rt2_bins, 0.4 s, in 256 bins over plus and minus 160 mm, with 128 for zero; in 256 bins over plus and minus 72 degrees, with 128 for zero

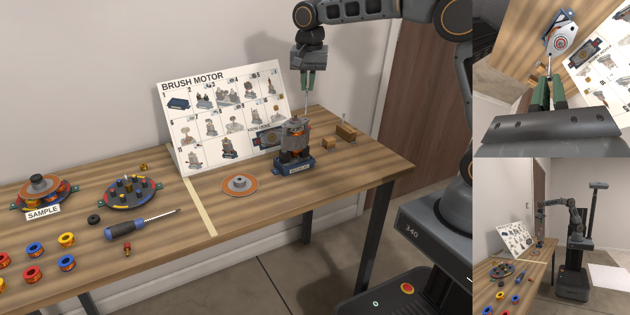R 259 -423 264, -2 0 -100, 78 -63 -2, 9. Base. Camera 777 345 634, -29 -78 -56, -92 39 -6

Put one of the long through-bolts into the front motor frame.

0 129 128 121 128 128 129 255 128 128 128
